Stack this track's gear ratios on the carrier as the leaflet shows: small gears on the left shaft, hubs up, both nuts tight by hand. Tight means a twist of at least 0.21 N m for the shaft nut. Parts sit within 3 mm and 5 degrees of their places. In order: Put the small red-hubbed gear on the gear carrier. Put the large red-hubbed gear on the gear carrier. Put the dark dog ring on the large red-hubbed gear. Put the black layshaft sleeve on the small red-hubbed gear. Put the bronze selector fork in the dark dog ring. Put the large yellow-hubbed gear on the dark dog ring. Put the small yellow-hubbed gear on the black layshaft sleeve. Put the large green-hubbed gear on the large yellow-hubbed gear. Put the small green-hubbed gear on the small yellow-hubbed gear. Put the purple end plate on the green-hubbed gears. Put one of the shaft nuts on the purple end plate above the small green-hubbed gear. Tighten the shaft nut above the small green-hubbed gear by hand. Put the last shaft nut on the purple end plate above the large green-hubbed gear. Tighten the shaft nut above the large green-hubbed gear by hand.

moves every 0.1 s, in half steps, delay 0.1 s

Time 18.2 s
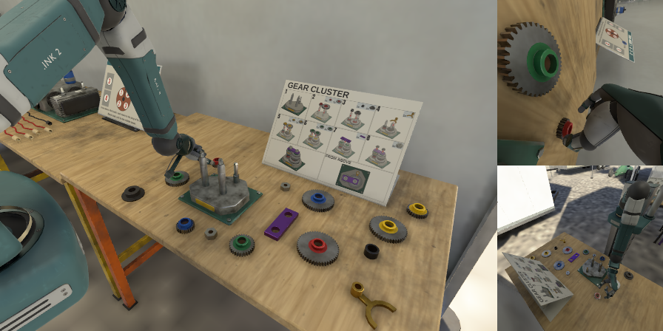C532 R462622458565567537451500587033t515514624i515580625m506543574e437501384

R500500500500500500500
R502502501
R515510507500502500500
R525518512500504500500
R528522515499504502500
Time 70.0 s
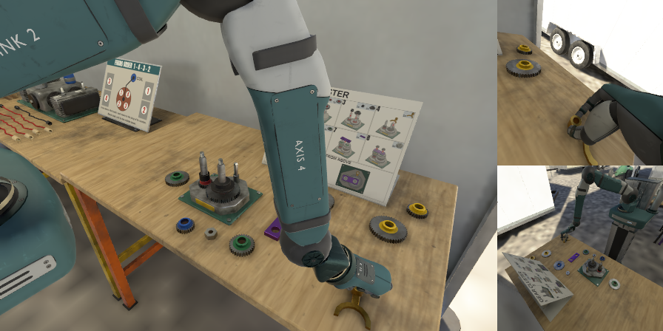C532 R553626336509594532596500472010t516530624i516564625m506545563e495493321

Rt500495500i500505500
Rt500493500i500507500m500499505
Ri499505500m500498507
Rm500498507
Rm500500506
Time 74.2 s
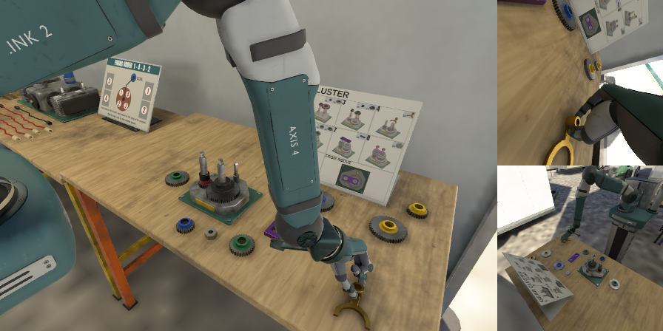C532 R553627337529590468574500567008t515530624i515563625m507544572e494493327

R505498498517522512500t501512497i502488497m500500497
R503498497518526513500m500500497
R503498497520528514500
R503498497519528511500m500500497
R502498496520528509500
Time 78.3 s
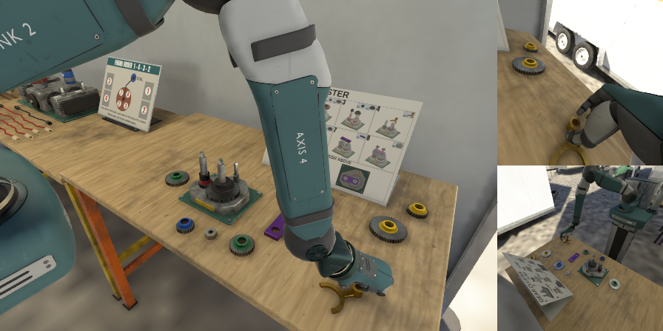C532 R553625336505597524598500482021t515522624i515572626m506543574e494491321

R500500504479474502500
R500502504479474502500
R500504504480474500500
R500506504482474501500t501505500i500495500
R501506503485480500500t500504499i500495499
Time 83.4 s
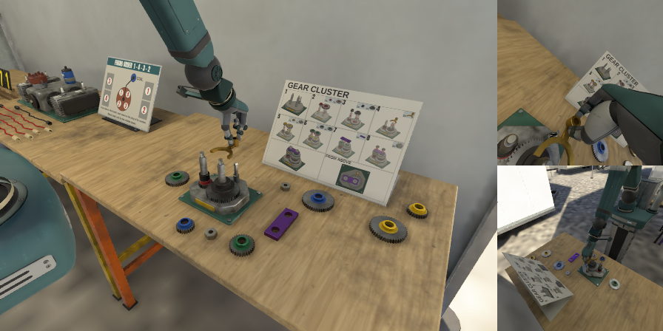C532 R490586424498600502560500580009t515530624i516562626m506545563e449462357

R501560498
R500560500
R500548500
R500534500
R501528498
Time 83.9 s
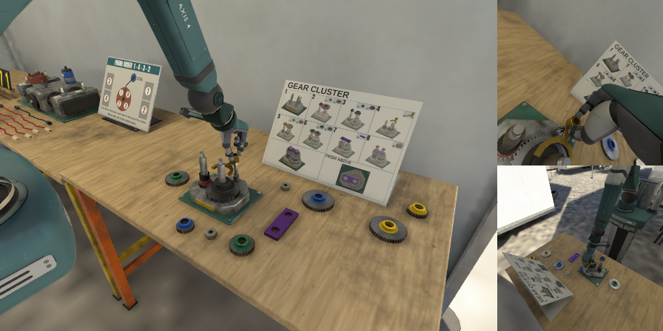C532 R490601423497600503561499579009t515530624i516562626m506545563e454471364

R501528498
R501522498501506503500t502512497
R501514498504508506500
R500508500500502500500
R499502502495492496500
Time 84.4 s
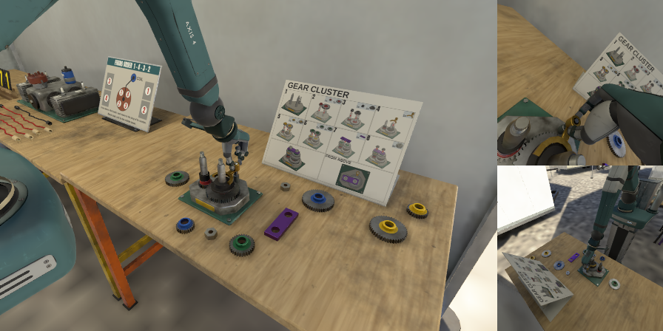C532 R490606423495600504563500577009t515530624i516562626m506545563e455474366

R497500503493484490500
R497500503493484490500
R498502499498498499500
R501502498506512507500
R502502496508520510500
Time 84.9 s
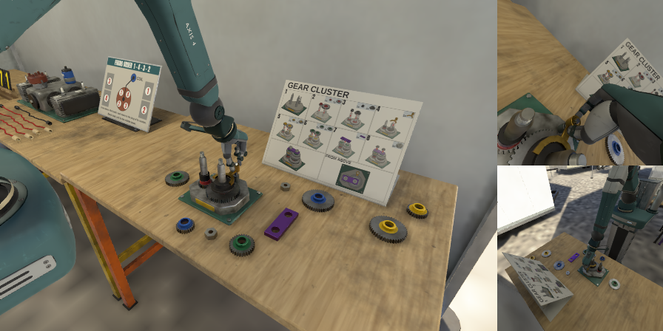C532 R490607423499600501558500581009t516530624i516563626m506545563e455475367

R503500497508518510500
R501500498501504503500
R499502502494490493500
R499506502494488493500
R498510499
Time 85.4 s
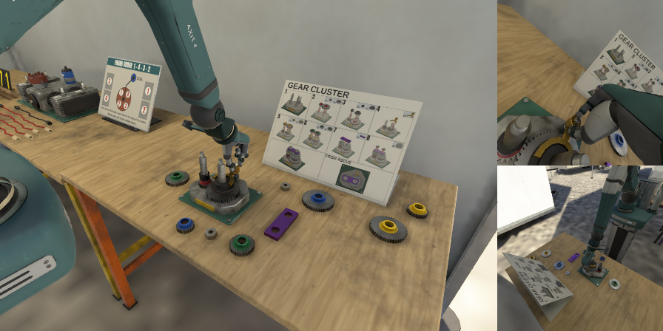C532 R490608423496600503562500578009t515530624i516563626m506545563e456475367

R498512499500500500500
R500510500
hold
hold
R500500500
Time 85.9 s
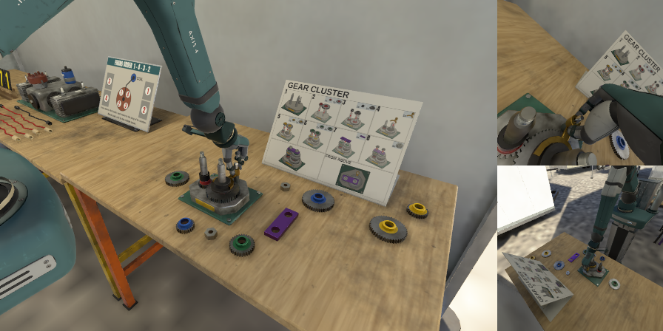C532 R490610423497600502561500579009t516530624i516563626m506545563e456477368

hold
Rt501508498i501491498
R500498500t500503499i500497499
Rt500499500i500501500
R500498500t500497500i500503500
Rt500495500i500505500
Rt500494500i500506500m500500502
Rt500497500m500499507
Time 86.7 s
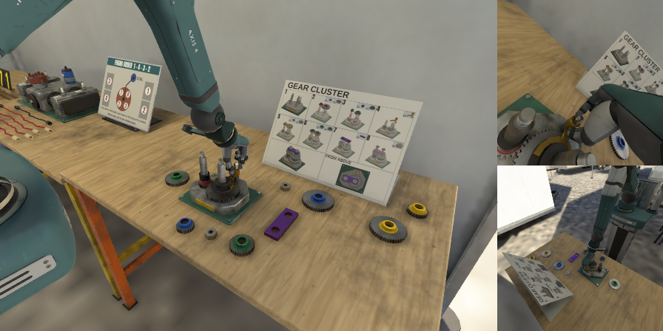C532 R490610423497600502561500579017t515525624i515568626m506545564e456477368

Ri500502500m500499509
Rm500499507
Rm500500504
Rm500500502
hold
Rm500500501
R501496498t500498500i500501499
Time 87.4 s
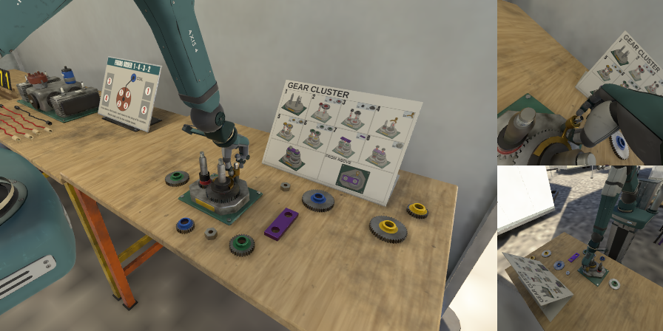C532 R490610423497600502561500579018t515524624i515570626m507543573e456477368

R508476497502504501500
R519460491504510502500t500499500i500501500
R541468482507518503500
R555484477509524504500
R540496485507516503500
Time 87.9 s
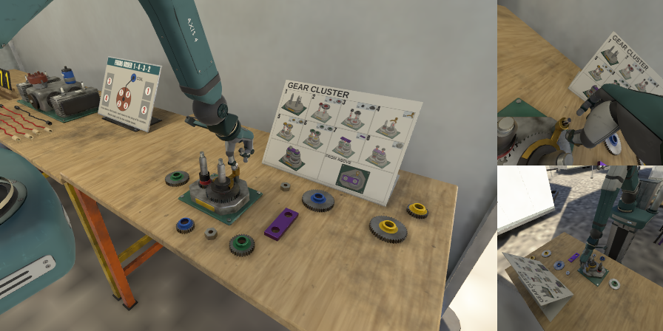C532 R496604421496600507568498573020t515522624i515572626m507543574e458473363

R516498494502506501500
hold
hold
hold
hold
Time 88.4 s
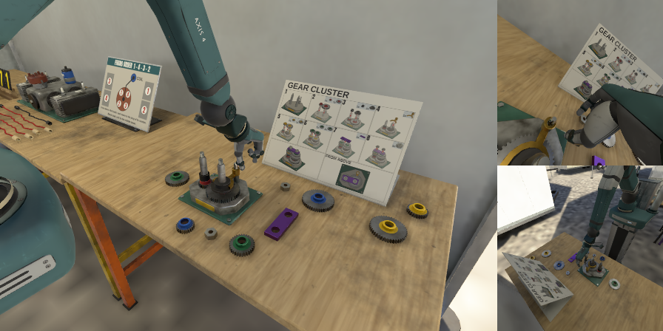C532 R499603419495600509572497569020t515522624i515572626m507543574e459473362

Rt500499500i500502500
Rt500492501i499510501
Rt500480502i499522501
Rt500471500i500528499
Rt500475497i501522497
Rt500485497i501512497
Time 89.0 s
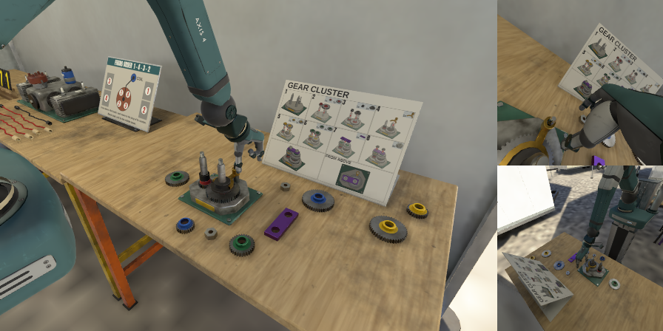C532 R499603419495600509572497569058t515498626i515598626m507543574e459473362

hold
hold
hold
hold
R522498490505510502500
R544496481509520504500t500505501i499493501
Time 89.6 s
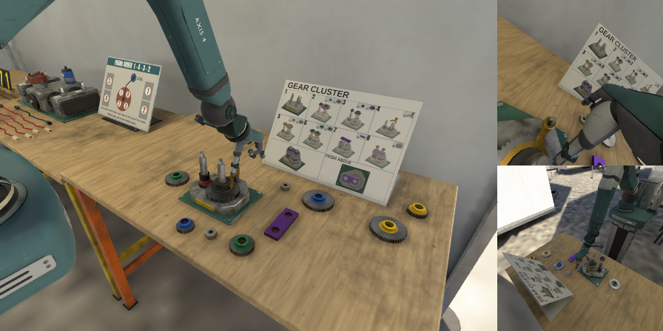C532 R499603419495599509573497569071t515488623i515604624m507543574e460473362

R561496473511526505500t500511501i500487501
R570496468514530504500t500514501i500489500
R573496465515532505500t500512497i500494498
R574496463515532505500t500511491i500492488
R577500462516532503500t501513483i501489482
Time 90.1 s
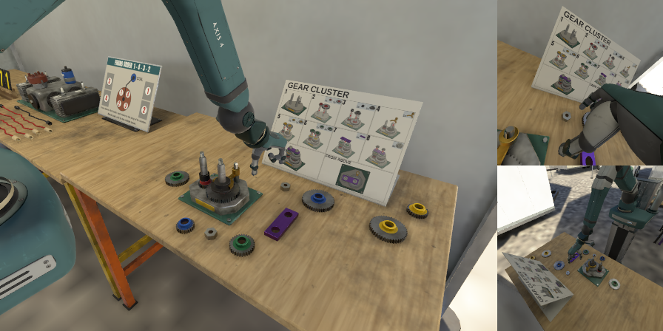C532 R517602412495597523589494546046t515505623i515589625m507543574e467475356

R576504460516530503500i501490485
R576508460516530503500t499502498i500501501
R576510458516530503500t500504498i500498501m500500498
R579514457516530503500t500501499i500500498m499500500
R580514455519532502500t500503497i501496495m500500499
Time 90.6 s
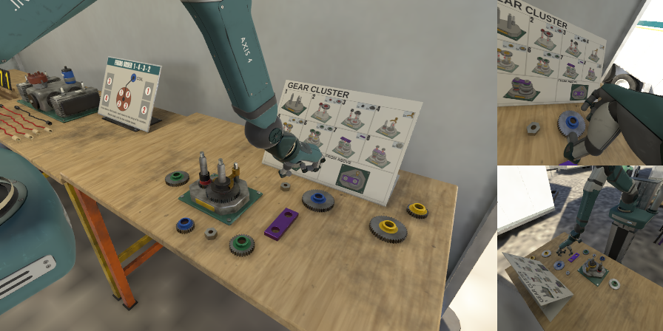C532 R537603403500592538598493518029t516516610i516578612m506543573e477481351

R579520453519532502500t500504499i501495497m500500497
R578524450517530501500t500505499
R579526448518530499500t500499498i499501499m500500502
R579530448520530500500i499503500
R580534446520530500500
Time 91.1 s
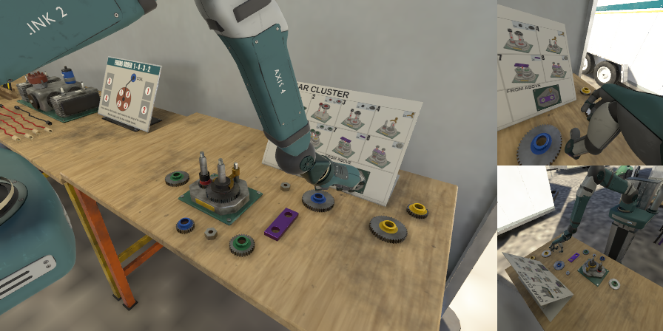C532 R557608392510585551599494491023t516520607i517573608m506543571e485490346

R580538444521528498500
R578540445521528498500
R575542446521526498500
R563536454516522499500
R545526464512516499500
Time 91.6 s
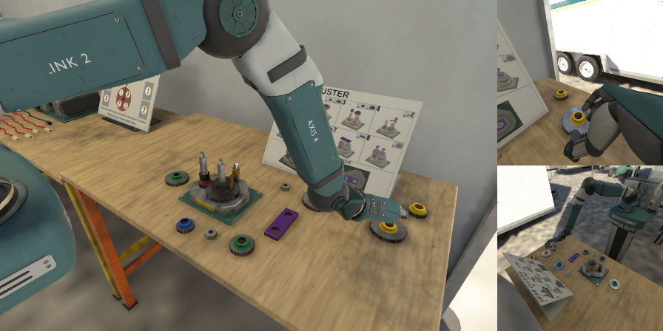C532 R578618379525574562593499464027t516517606i516576608m506543574e495506339

R525514479
hold
hold
hold
R506508511
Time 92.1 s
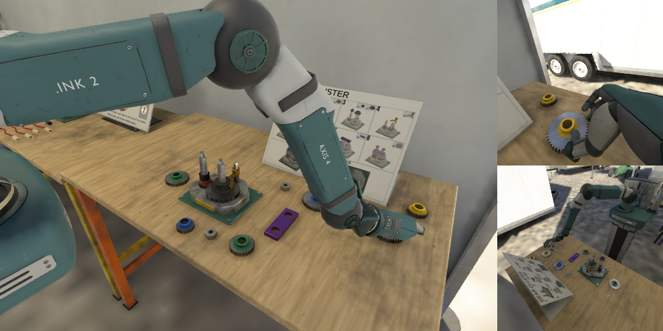C532 R584622375530571564591500458027t516517606i516576608m506543574e497513336

R511520525501498498500
R514526528501496498500
R513524526t500503500i500497500
R508522517t500504500i500495499m500500499
R504518511500498500500t500503500i500498500m500501500
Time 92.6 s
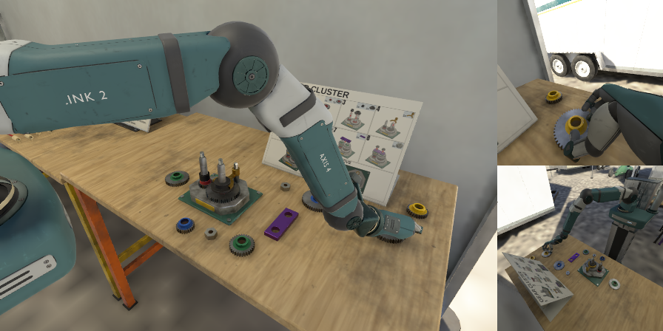C532 R587627381529570565592500460025t516519606i516574608m506543574e497522339

R502510505t501505499i501495498m500500499
R500504500t501500500i500501500m500500501
hold
Rt500503500i500496501
Rt500504500i500496500
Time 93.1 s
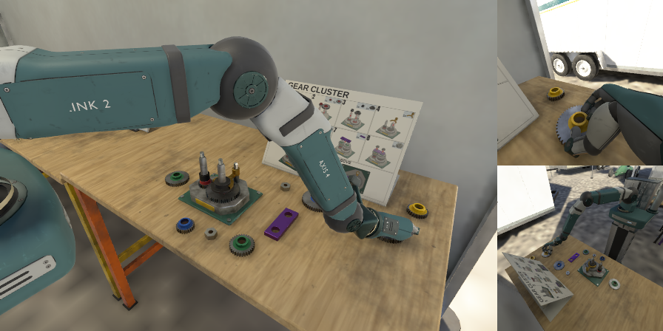C532 R588629381528571565592500460022t517521606i517572607m506543574e497523339

Rt500504500i500495500
Rt500503500i500495500
Rt500502499i501496499
Rt501511496i502489495m500500497
Rt501515494i503485492
Rt501513495i502487493m500500497
Ri502487494m500500497
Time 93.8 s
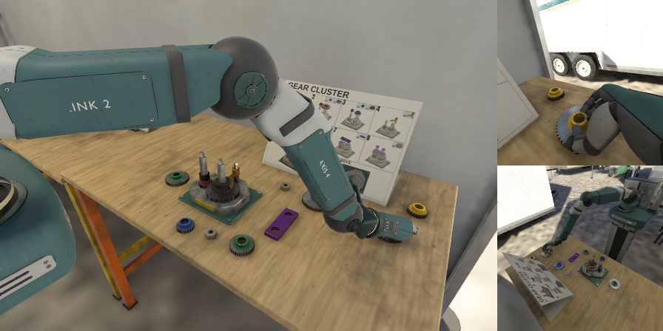C532 R588629381528571565592500460015t517526606i517567608m506543571e497523339

Rt501511496i502489495m500500497
Rm500500497
Rm500500497
hold
R492486503m500500497
R476460509500498500500
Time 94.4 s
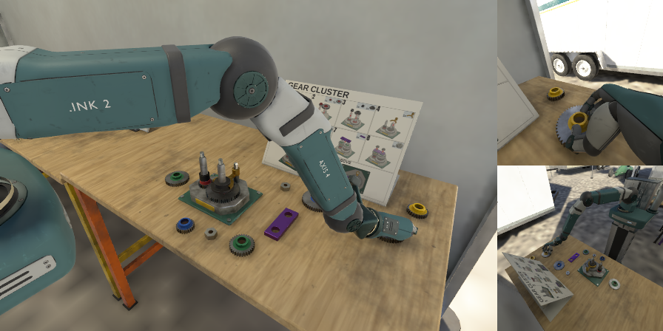C532 R587629382528571565592500461015t517526607i517567608m506544566e497522339

R454438519500494500500t502513495i503486494m500501497
R430434527500492500500t502516493i503484492
R416436534500490500500t502518492i503482491
R411440536500488500500t503520491i504480489
R408444537500488500500t503523489i504478487
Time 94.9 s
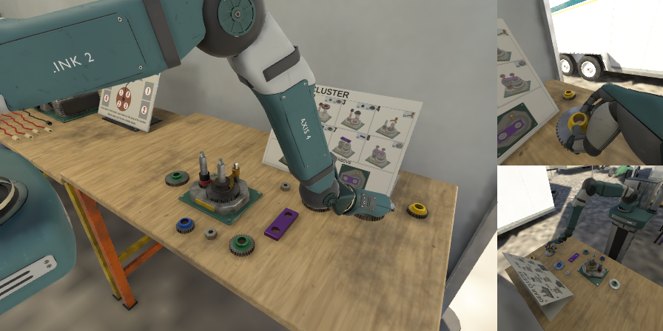C532 R569613389523571567595500468015t516526607i517567608m506545563e491500344

R406448536500488500500t503524488i505477486
R404450537500486500500
R402452537500486500500
R401454534500486500500
R401458534500486500500
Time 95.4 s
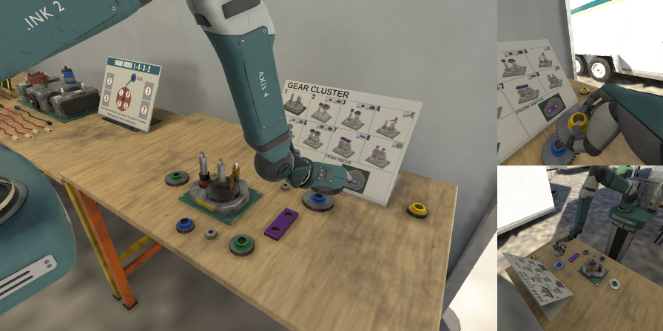C532 R543601397515571569598499479015t516526607i518567609m506545563e480483348

R399462533500484500500
R397466532500484500500
R394470531502482501500
R392472530502482501500
R393474528499482502500
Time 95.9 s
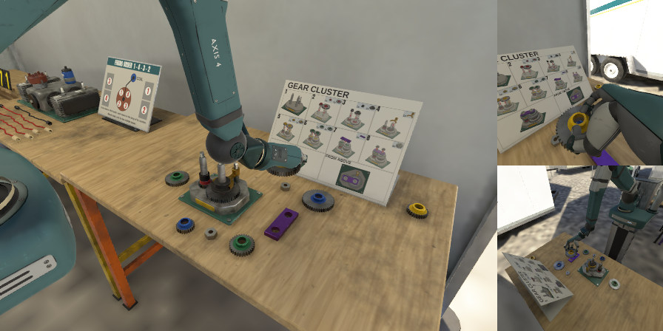C532 R515592404505570571600499494015t516526607i518567609m506545563e468472353

R394476526499480502500
R392480525500478500500
R391486523500478500500
R400492520502480501500
R418498515502484501500
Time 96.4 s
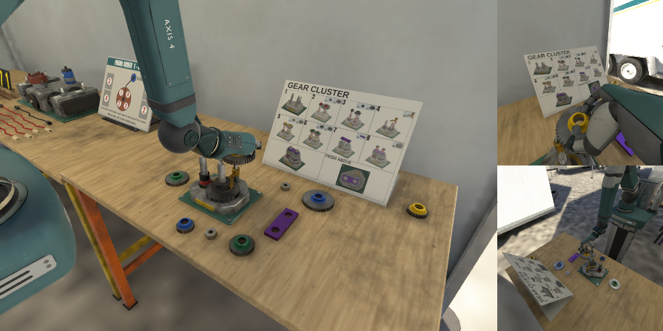C532 R488589410492571570599500512015t516526607i518567609m506545563e456467357

R445500510500488500500
R473500505
hold
hold
Rt505524487
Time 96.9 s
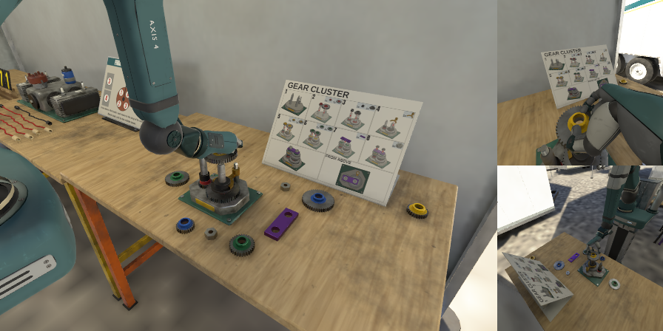C532 R480589411488571570598500518015t516526607i518567609m506545563e453467360

hold
hold
R497496501
hold
R498496499500500500500
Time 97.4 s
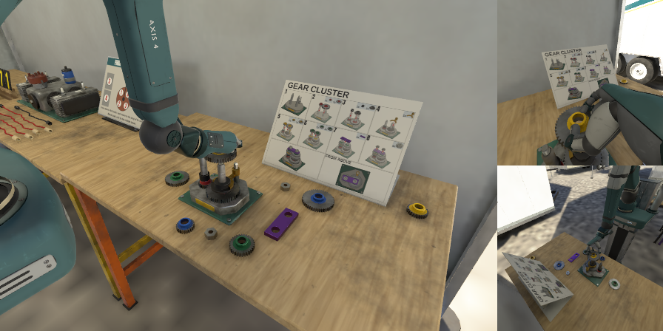C532 R480589412487571570598500518015t519526607i517566608m506545563e453466360

hold
R501498498
R501500498
R501514498
R501528498
R501534498
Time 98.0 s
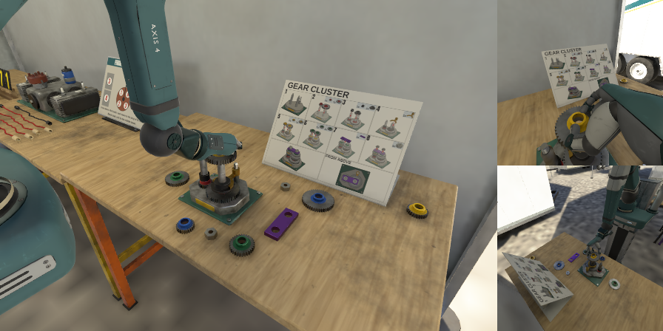C532 R480591411488571570598500518015t519526607i517566608m506545563e454468361

R501534498
R501538498
R501542498
R501548498
R500548500
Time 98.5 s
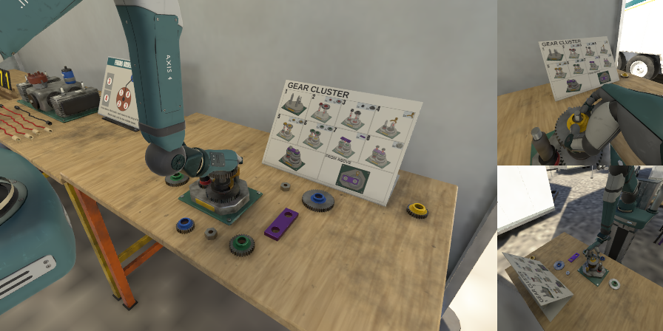C532 R480604411488571570598500518015t519526608i517566608m506545563e460481369

R500538500t501524487i505478486
R501522498
R501508498
R501502498
hold
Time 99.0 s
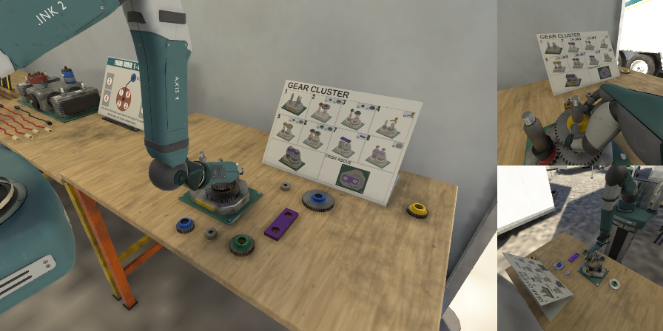C532 R480610411488570570598499518015t519526608i517566608m506545563e462487371

hold
R500500500t500519492i503483491
R500498500t500507498i501494498
R499496502t500499500i500501500
Rt500496500i500503500
Rt500495500i499505500
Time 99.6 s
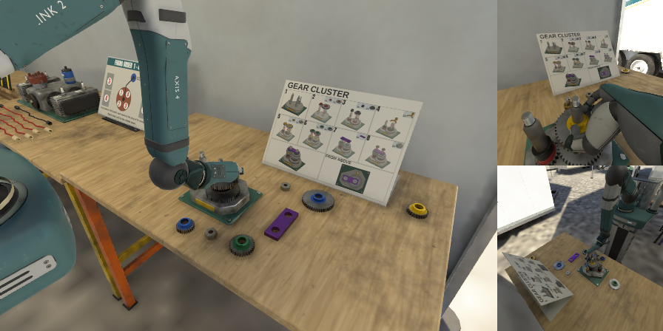C532 R480609411488571570598500518017t519524608i517568608m506545563e462487371

R500500500t497492499i499509499m500499505
Rt498496499i499507500m500498507
Rt499499499i500503500m500499507
Rt500501499m500500506
Rm500501504
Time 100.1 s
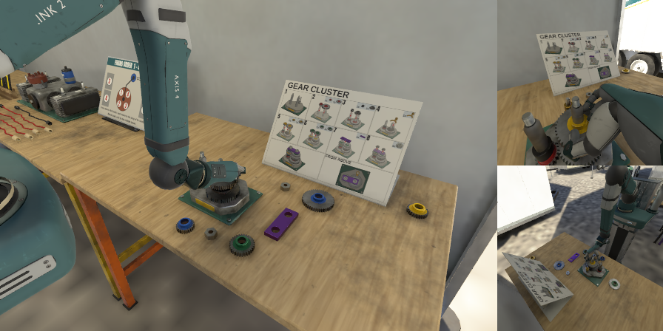C532 R480609411488571570598500518026t517518607i516575608m506543570e462486371

Rm500501503
hold
Rm500500501
hold
R500494500t499498500i499502499
R500472500
R500446500
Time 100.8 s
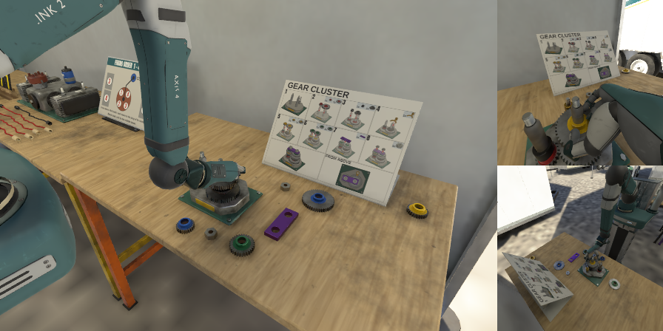C532 R480608411488571570598500518027t516518606i516576608m506544574e461484370

R499424497
R500416500
R500428500
R500446500
R499470502
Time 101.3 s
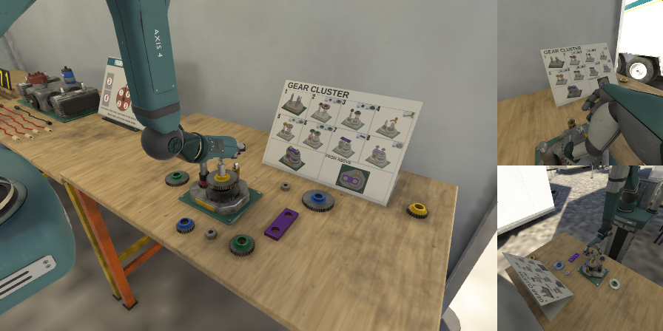C532 R480589411488571570598500518029t516517607i516577607m506544574e453466359

R499490502
hold
hold
B500500499
B503500491
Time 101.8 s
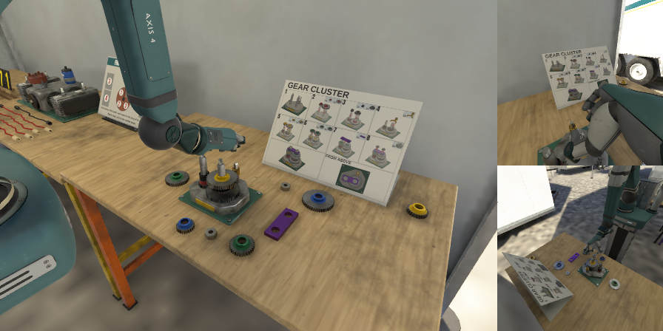C532 R480587411488571570598500518029t516517607i516577607m506544574e452465358

B509500477
B515499460
R506502501 B520499447
B523499438
B525498433
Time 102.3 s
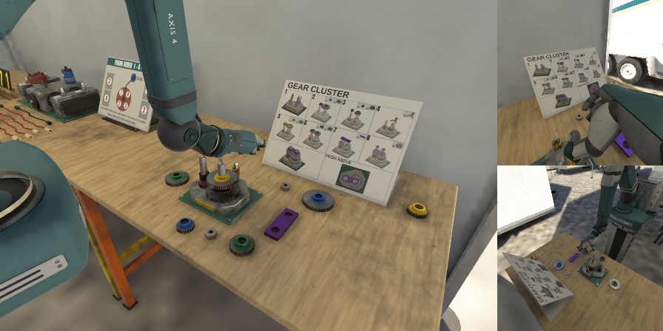C532 R500587405497571571600500505029t516517607i516577607m506544574e467465356

B525498431
B524499437
B521499445
B516499456
B511499470
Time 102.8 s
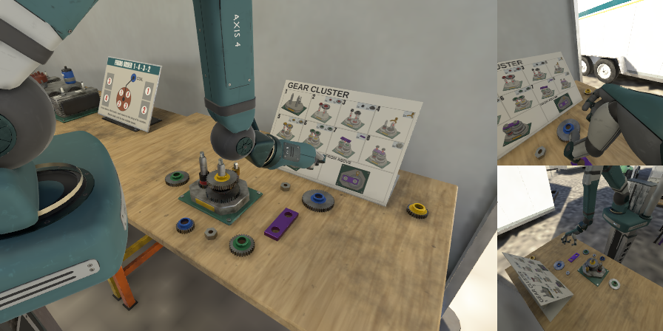C532 R530587391512571570598500483029t516517607i516577607m506544574e484465350

R498498499 B505500487
R497498501
hold
hold
hold
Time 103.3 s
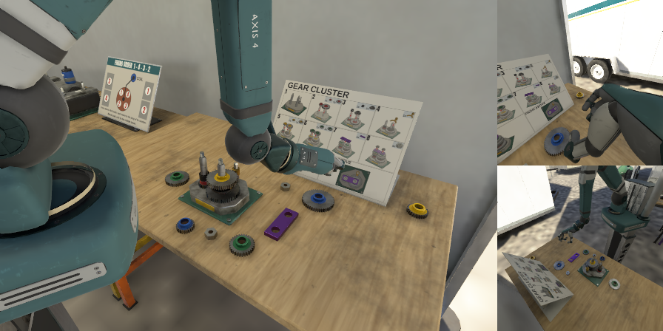C532 R536587386516571569597500477029t516517607i516577607m506544574e489465348

hold
hold
Rt501500501i500501502
Rt502496507i499506509
Rt503488515i498516516
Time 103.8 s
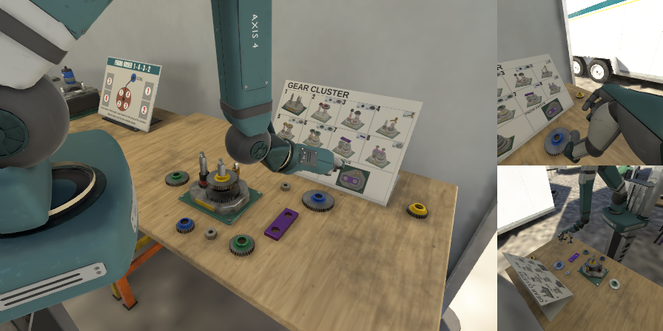C532 R536587386516571569597500477029t516516607i516578609m506544574e489465348

Rt499478515i499520514
Rt497477509i501519506
Rt498484502
Rt499493499i501505499
Rt499497499
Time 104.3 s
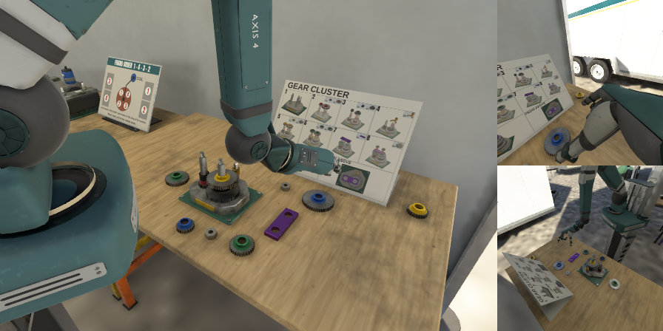C532 R536587386516571569597500477070t516489623i515605624m506544574e489465348

hold
R514502502497500501500t500513502i500490502
R545504507491498500500t500515502i500489502
R574508512485496500500i500487501
R595512513480496500500t500507500i500489500
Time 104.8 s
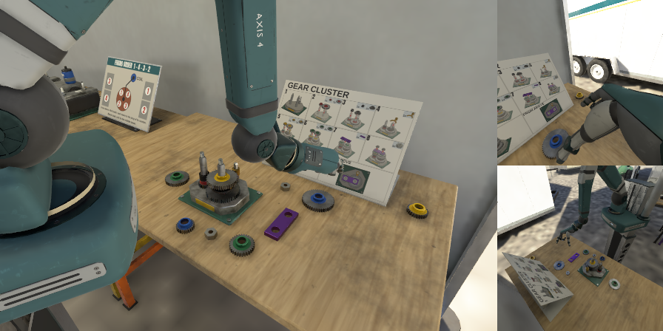C532 R540587387516573567598499478059t515497624i515597626m506544574e490465348

R604518512479494502500
R604522512479494502500t500502498
R605526511479492502500t500499500i500496500
R604530508479492502500t501514500i501482498m500500498
R603536505481492502500t500503500i500497500m499500500
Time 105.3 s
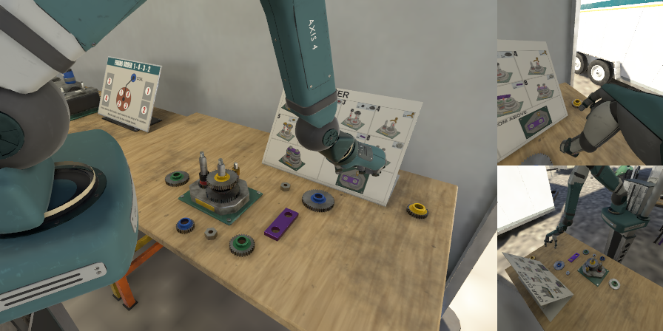C532 R570594391510585551599497485044t515505625i515584626m506544574e500475348

R601542505482492501500t501518498i501488499m500500498
R599546504482490501500t500496499i499510500m500500501
R597548505484490501500
R595550504484490501500
R594554501486490502500
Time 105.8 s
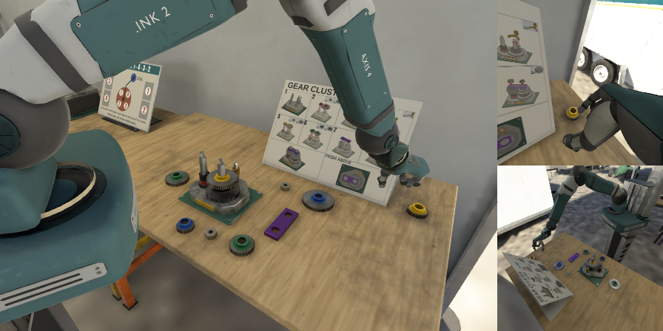C532 R594605393504592538600498494036t516512624i515582625m506544574e510492349

R586554500486492502500
R568544500490494502500
R544530500494496499500
R521514498
hold
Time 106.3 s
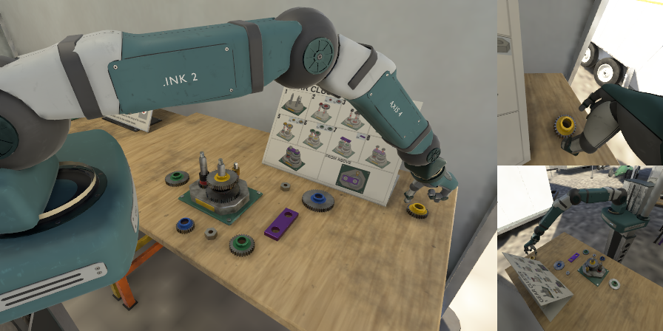C532 R613618393499596528600501501041t515508624i515585625m506544574e517518349

hold
R501500498500500500500
hold
hold
hold
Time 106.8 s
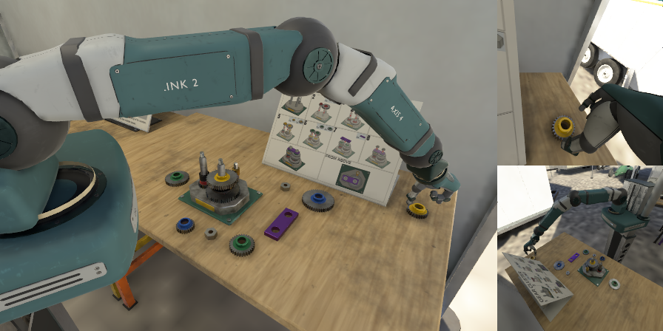C532 R614618393500596528600500501041t515508624i515585625m506544574e517519348

R499516506
R499534513500498500500
R500542513
R501536512t500505500i500495500
R498530508501498498500t500507500i500494500
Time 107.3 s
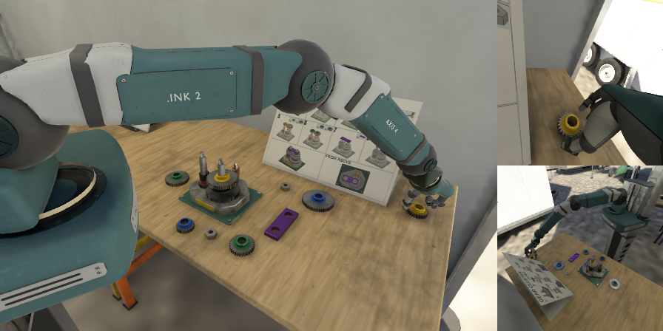C532 R614625395499596527600501502041t515508624i515585625m506544574e517526349

R500522504t500504500i500496500
R501512503t500508500i501493500m500500499
Rt500500501i500500501m500500501
Ri500501500m500500501
Rt500504500i500501500
hold
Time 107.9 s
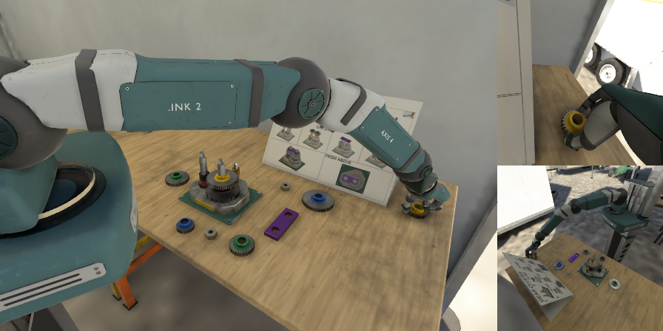C532 R614628396499596528600500503031t515515625i515579625m506544575e516532350

Rm500500499
R501504498t500506499i500493499
Rt501513498i501486498m500500497
Rt501520496i502481496m500500497
Ri502483497m500500497
Rt501521496i502481497m500500497
Rm500500497
